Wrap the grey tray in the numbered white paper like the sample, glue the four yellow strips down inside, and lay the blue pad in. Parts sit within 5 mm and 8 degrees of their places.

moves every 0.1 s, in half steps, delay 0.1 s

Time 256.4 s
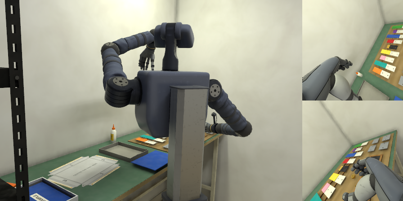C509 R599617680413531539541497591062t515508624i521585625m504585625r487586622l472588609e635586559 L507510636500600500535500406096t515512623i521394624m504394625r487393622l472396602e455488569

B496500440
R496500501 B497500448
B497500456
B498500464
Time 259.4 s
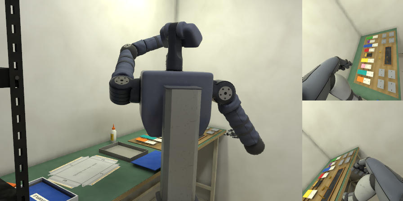C509 R640617656426531560562497578062t515508624i521585625m504585625r487586622l472588609e632598534 L541510635500600500511500401096t515512623i521394624m504399625r488395622l472396602e472488582

Lm502539454r502551450l507561471
Li498500500m502516466r503523453l505538452
Ll502511465
Ll500499484
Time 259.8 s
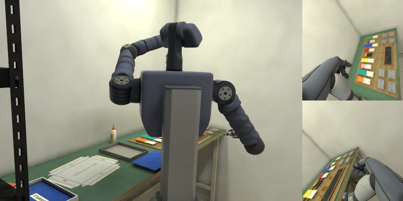C509 R640617656426531560562497578062t515508624i521585625m504585625r487586622l472588609e632598534 L541510635500600500511500401072t515512623i516395624m506456577r490460571l479462569e472488582

Lr500500498
Ri499502500m500499500 Lr500500499
Rt500495501i498507501m501488496r501493499l500499500 Ll500500499
Rt500488500i496513500m501470481r501472489l502482500
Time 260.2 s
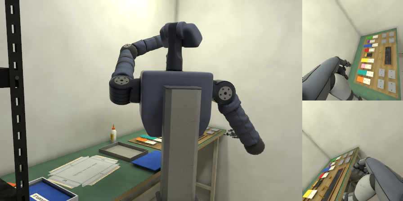C509 R640617656426531560562497578062t515508625i521586625m504584625r487586622l472588609e632598534 L541510635500600500511500401072t515512623i515394624m506457575r490460567l479461561e472488582

Rt500484499i495513499m502465463r502457466l506458487
Rt500486498i496512498m502475461r502466451l506455464
Ri498508498m501489474r501486460l503475454
Rr501498480l501495467
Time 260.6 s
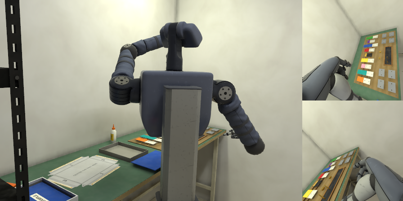C509 R640617656426531560562497578070t515490624i515604624m506545584r489540578l479539583e632598534 L541510635500600500511500401072t515512623i515394624m506457575r490460567l478461560e472488582

Rm500499494l500501489
Rm500500496l501500498
R488502496496500499500t500507501i500492500r500500499l500500498 L492510501500502500500t500492502i500508502
R467502490491498497500t500511501i500488500 L475526502499504498500t500488502i500511502
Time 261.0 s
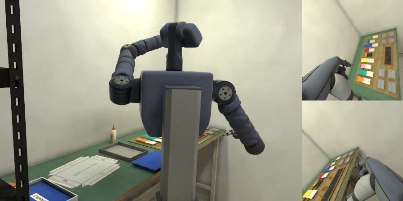C509 R640617656426531560562498578069t515489623i515602625m506543575r490540567l479538562e633597533 L540510635500600500510500401071t515512623i515395624m506457575r490460567l478461560e471489582

R444502483484496495500t500513501i500489499 L455546505499508498500t500489501i500513501
R421502478477494493500t500511496i500491492 L437562507499512498500t500491498i500511494
R406504473474492492500t500510491e549456477 L429574507499512496500t500491493i500509491
R404506471474492492500t500505493i500497494e521480489 L429576507499512496500t500493493
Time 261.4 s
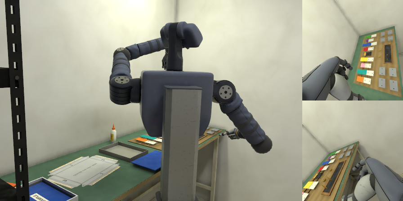C509 R626618651425542552559506580044t515505623i515585621m506543575r490540566l478539560e642590527 L530521636501600500504500400047t515497624i515413622m506457575r490460567l478461560e454498585

R406506473472494493500t500502495e495508497 L432576506499514496500t500496494
R409506474472494491500t501500499i500500499 L433574508499514496500t500498499i500501500
R411506473473494490500t498501499 L431574508499512498500t500500498i500500499e422550482
R411504473473494490500t500500499 L430574507499512498500t498500498e425550477
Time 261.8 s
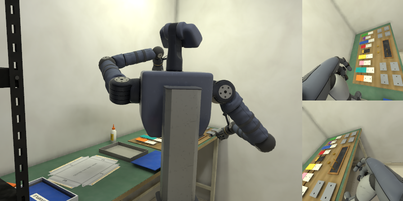C509 R607620646426554539556518581040t515509616i515584617m506543575r490540566l478539560e640592527 L517536638504600499495499400040t515491617i515416617m506457575r490460567l478461560e440507584

R408506472475494489500t500500499 L430574507499514496500t499500498e427552472
R408506472478494491500 L432574506499514496500t500500499
R408506470480492490500 L430576507499512498500
R408506470479492488500 L431576508499512498500
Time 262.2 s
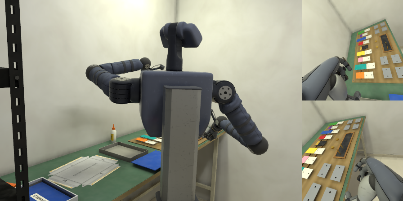C509 R585622638430567524555530578039t515509615i515584617m506543575r490540566l478539560e632598533 L500555640506600498483499401039t515491615i515416616m506457575r490460567l478461560e421522577

R409506469479492488500 L433574508499514496500
R409506469481492487500 L433574508499514496500
R408506470481492487500 L430576507499512496500
R408506470479492488500 L430576507501512496500e463536458
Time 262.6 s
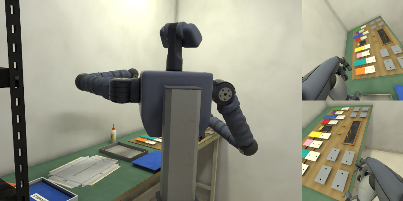C509 R567624632435575511553536577039t515509615i515584617m506543575r490540566l478539560e625602540 L487570641508600496474498403039t515491615i515416616m506457575r490460567l478461560e413530570

R408508470479492488500 L431574508501512497500e468528460
R408508470481494487500 L433574508499512498500
R408508470485494486500 L433576508499514496500
R407506468492494484500 L430574507499514496500
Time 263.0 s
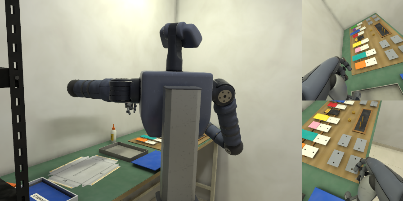C509 R544626624443582494553542573039t515509615i515584617m506543575r490540566l478539560e606606553 L470589643510599495464498407039t515491615i515416616m506457575r490460567l478461560e405540560

R406506466500494481500e430502530 L430574507499512498500
R406506466508494478500e432498529 L432574506501512497500
R406506464513494477500e437490538 L433574508501514497500
R406508464514494474500e430488536 L433574508499514498500
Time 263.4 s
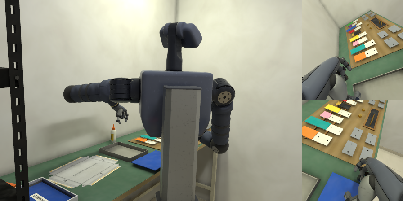C509 R523628617456590493556533576039t515509615i515584617m506543575r490540566l478539560e591606560 L455605645512599493455499411039t515491615i515416616m506457575r490460567l478461560e403547556

R408508466514496474500e415490524 L433576508499514498500
R406508464515496476500e407490512 L431576508499514496500
R408508466515494476500e410482516 L435572507501512497500
R418510469514494478500e422472526 L444566504502510499500
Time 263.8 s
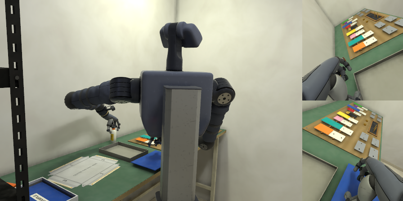C509 R506630611473596502558515580039t515509615i515584617m506543575r490540566l478539560e577604564 L441620647513599491447499415039t515491615i515416616m506457575r490460567l478461560e405553557

R439516476511496484500e442470528 L459558503500508500500
R465524484507498489500e465476522 L478548503500506500500
R485520492e486486513 L491530503
Re496496506 L498512501
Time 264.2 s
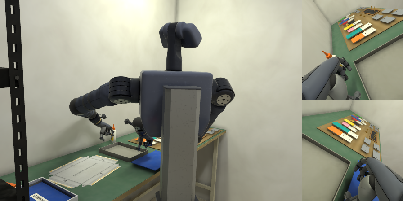C509 R492634606487599510557499582039t515509615i515584617m506543575r490540566l478539560e563598570 L432634648514598490442500419039t515491615i515416616m506457575r490460567l478461560e411562560

R499500498
hold
R500500500
hold
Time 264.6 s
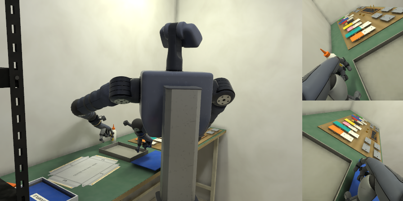C509 R491634605486599510557500582039t515509615i515584617m506543575r490540566l478539560e563598570 L432635648514599490442500419039t515491615i515416616m506457575r490460567l478461560e411562560

hold
R502502499
R502502499
hold
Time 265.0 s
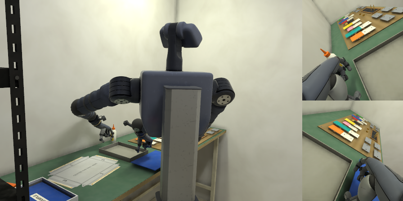C509 R492635606486599509556500583039t515509615i515584617m506543575r490540566l478539560e563598570 L432635648514599490442500419039t515491615i515416616m506457575r490460567l478461560e411562560

hold
hold
Le505518496
Le510530492
Le512532492
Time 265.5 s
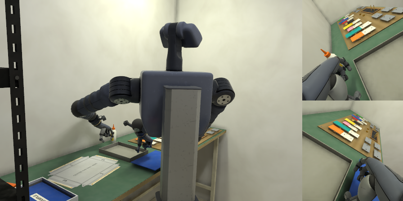C509 R492635606486599510556500583039t515509615i515584617m506543575r490540566l478539560e563598570 L432635648514599490442500419039t515491615i515416616m506457575r490460567l478461560e412563560

Le513530494
Le513528496
Le514528497
Le516528499
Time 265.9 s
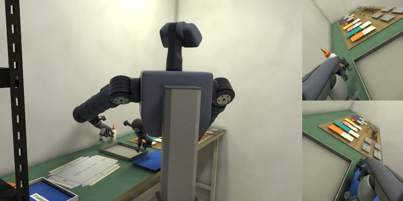C509 R492635606486599510556500583039t515509615i515584617m506543575r490540566l478539560e563597570 L431635648514599490442500419039t515491615i515416616m506457575r490460567l478461560e414570558

Le518528498
Le521528499
Le523528501
Le524526502
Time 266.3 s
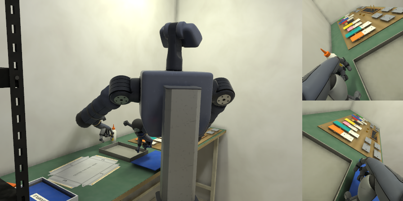C509 R492635606486599510556500583039t515509615i515584617m506543575r490540566l478539560e563598570 L431635648514599491442500419039t515491615i515416616m506457575r490460567l478461560e418576558

hold
hold
hold
R498514501e501496508 L500512500
R498530501e501490516 L500528500
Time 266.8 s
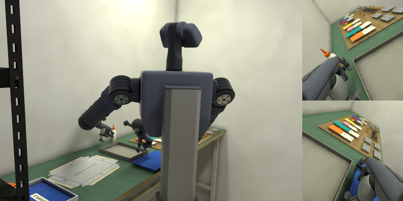C509 R492635606486599510556500583039t515509615i515584617m506543575r490540566l478539560e563598570 L431635648514599490442500419039t515491615i515416616m506457575r490460567l478461560e421579558

R501544502e505488520 L502544499
R501548502e502486518 L502550499
R497532503e497486516 L505534496
R493510504e492486513 L507510496
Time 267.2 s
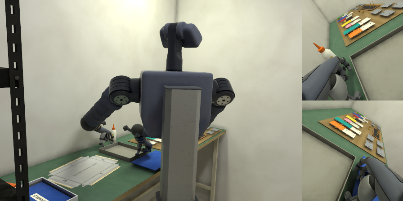C509 R491644606486599510557500583039t515509615i515584617m506543575r490540566l478539560e564595574 L432643648514599490442500419039t515491615i515416616m506457575r490460567l478461560e425581559

R489500506 L510498492
R488498508 L511498490
hold
L506500498
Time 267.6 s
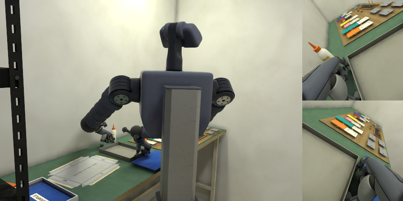C509 R489645607486599509557500582039t514509615i515584617m506543575r490540566l478539560e562593575 L433645646513599491442500419039t514491615i515416616m506457575r490460567l478461560e424582557

hold
Li501500501
Rt503500501 Lt502500501
hold
R496496501 L506498498t503500500
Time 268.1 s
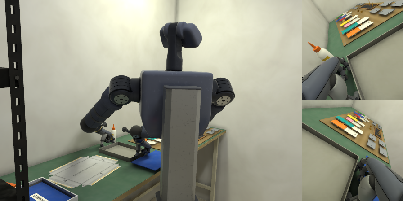C509 R489645607486599509557500582039t514509616i514584617m506543575r490540566l478539560e562593575 L433644646513599491442500419039t514490616i514415617m506457575r490460567l478461560e424583557

R496480501t503500500e499486515 L505484496t503501500i501501500
R499460498i501500500e503476528 L504466492
R511448488502492499500t504500500e518480530 L506452468499492498500t504501500
R522446478502482499500e536488526 L507448441499484498500
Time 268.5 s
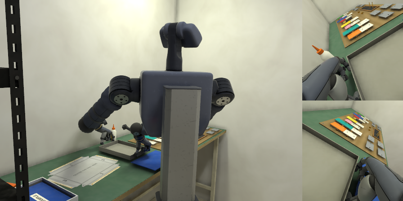C509 R490640607486599509556500583039t514509616i515584617m506543575r490540566l478539560e562590578 L433640645514599491443500418040t514491616i514416617m506457575r490460567l478461560e422582555

R532458468500476500500t505499500 L512460416500478500500t504500500
R536476463500474500500i502500500 L514476403500474500500i502500500
R537490464500472500500 L517490399499472498500
R533494466500472500500 L519498399497472499500e467488389
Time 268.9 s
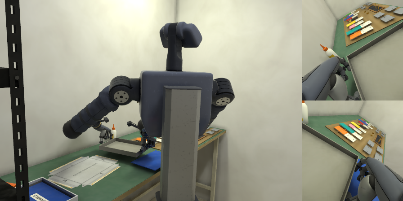C509 R498633599485599507538500593040t514509616i516584616m506543575r490540566l478539560e576589583 L435632624515599495461501408040t515491616i515416616m506457575r490460567l478461560e408583527

R530496464501472502500 L520500398497472499500
R530498464501472502500 L523500399499474498500
R527498468500472500500t505500499i500500499 L523500406499476498500
R520496472500476500500e535488509 L522500416499478498500t504500499
